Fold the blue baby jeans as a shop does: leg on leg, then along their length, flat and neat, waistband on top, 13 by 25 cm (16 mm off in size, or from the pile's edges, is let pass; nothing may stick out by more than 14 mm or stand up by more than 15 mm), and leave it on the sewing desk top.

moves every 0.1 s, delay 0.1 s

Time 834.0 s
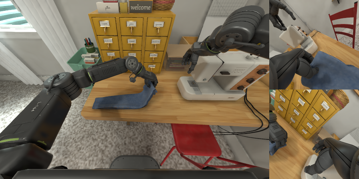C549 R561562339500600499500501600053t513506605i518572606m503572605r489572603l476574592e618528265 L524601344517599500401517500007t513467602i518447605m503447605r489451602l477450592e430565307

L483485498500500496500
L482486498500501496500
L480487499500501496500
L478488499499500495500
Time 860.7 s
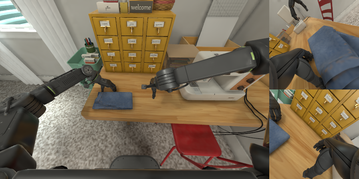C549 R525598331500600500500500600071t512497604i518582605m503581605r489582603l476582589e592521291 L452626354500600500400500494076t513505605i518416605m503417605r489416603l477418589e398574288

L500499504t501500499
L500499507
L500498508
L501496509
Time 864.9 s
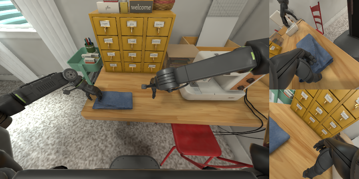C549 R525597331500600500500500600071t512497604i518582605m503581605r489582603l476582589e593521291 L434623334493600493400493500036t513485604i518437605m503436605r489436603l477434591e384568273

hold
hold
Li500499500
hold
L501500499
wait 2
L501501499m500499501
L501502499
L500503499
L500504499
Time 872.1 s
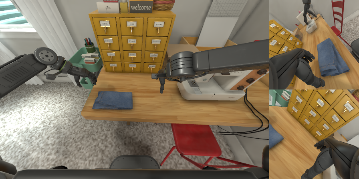C549 R533584332500600500499500600080t513490603i518589604m503590605r489590602l476588586e601517282 L432591339500600500406500467066t512500604i518421605m503421605r490421603l477420590e379558267

R510483500 L488476496500486500500t500507500i500494500m500493500r500493500l500495498
R510485500 L489478496500487500500t500503500i500497500m500497500r500498499l500498499
R509485500 L489479496500488500500t500506499i500494499m500493500r500493499l500495497
R508486500 L490481496500489500500i500496499
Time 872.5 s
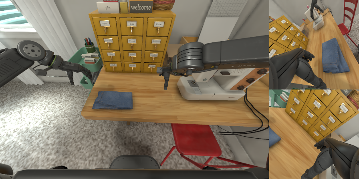C549 R536578332500600500499500600080t513490603i518589604m503590605r489590602l476588586e604516278 L428583338500600500413500451079t512507604i518415606m503415605r490415602l477416588e377555263

R508487499 L490483497500489500500l500497499
R507488499 L491485497500490500500
R507490499 L492487497500491500500
R505492500 L493488497500493500500
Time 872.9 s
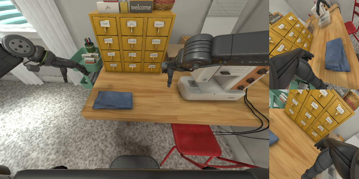C549 R539574332500600500499500600080t513490603i518589604m503590605r489590602l476588586e606516275 L424577337501600500420500440081t512510603i518411604m503411605r490410602l477413586e375553260

R504494500
R502497499 L498496499500498501500l499498499
L500499499
hold
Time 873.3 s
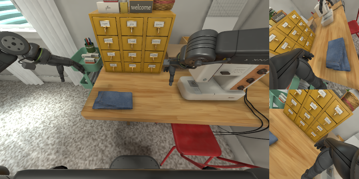C549 R540572333500600500499500600080t513490603i518589604m503590605r489590602l476588586e607516274 L422574336500600500423500436081t512510603i518411604m503411605r490410602l477413586e375552258

hold
hold
hold
R500500499
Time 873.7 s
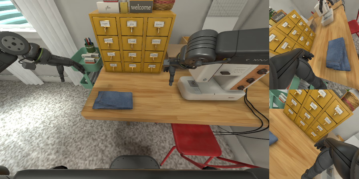C549 R540572333500600500499500600080t513490603i518589604m503590605r489590602l476588586e607516274 L422575336500600500423500436081t512510603i518411604m503411605r490410602l476412586e375552258

hold
hold
hold
hold
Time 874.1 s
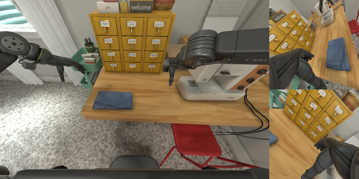C549 R540572333500600500499500600080t513490603i518589604m503590605r489590602l476588586e607516274 L422575336500600500423500436081t512510603i518411604m503411605r490410602l476412586e375552258

hold
hold
hold
hold
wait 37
done
